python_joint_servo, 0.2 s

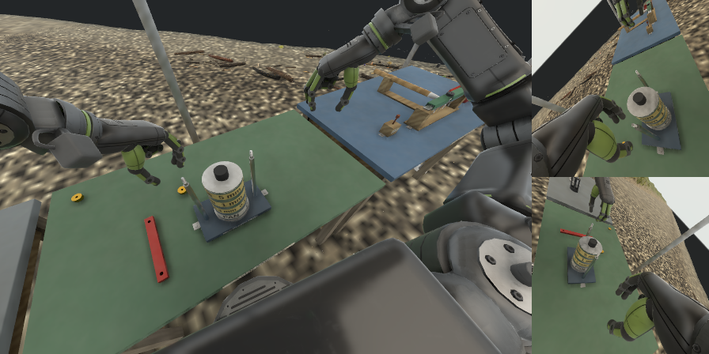R joints 92 75 -62 101 115 -87 -25, 415 -323 1054, 0 0 -100, 53 85 0, 47, tips 15 16 124, 24 78 125, 7 77 126, -10 40 66, -22 39 60. L joints 91 46 -66 125 87 -77 29, 390 73 1009, 1 -1 -100, -62 78 -1, 42, tips 15 -19 124, 24 -75 125, 6 -76 125, -10 -40 64, -22 -39 58. Torso joints 329. Base. Head -22 52. Camera 91 -29 1291, 57 -23 -79, -38 -93 0
right.servo_j([1.613, 1.306, -1.073, 1.763, 1.999, -1.517, -0.443])
right.gripper.move(0.047)
right.move_thumb(0.015, 0.016, 0.124)
right.move_index(0.024, 0.078, 0.125)
right.move_middle(0.007, 0.077, 0.126)
right.move_ring(-0.010, 0.040, 0.066)
right.move_little(-0.022, 0.039, 0.060)
left.servo_j([1.588, 0.803, -1.152, 2.176, 1.512, -1.337, 0.506])
left.gripper.move(0.042)
left.move_thumb(0.015, -0.019, 0.124)
left.move_index(0.024, -0.075, 0.125)
left.move_middle(0.006, -0.076, 0.125)
left.move_ring(-0.010, -0.040, 0.064)
left.move_little(-0.022, -0.039, 0.058)
torso.move(0.329)
base.move(0.000, 0.000, 0.000)
head.move(-0.387, 0.908)

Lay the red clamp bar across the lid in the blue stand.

right.servo_j([1.613, 1.306, -1.074, 1.762, 1.999, -1.518, -0.444])
right.gripper.move(0.046)
right.move_thumb(0.015, 0.017, 0.124)
right.move_index(0.024, 0.077, 0.125)
right.move_ring(-0.010, 0.040, 0.065)
right.move_little(-0.021, 0.039, 0.059)
left.servo_j([1.484, 0.975, -1.103, 2.185, 1.646, -1.280, 0.179])
left.move_thumb(0.015, -0.018, 0.124)
left.move_ring(-0.010, -0.040, 0.066)
left.move_little(-0.021, -0.039, 0.059)
head.move(-0.384, 0.907)
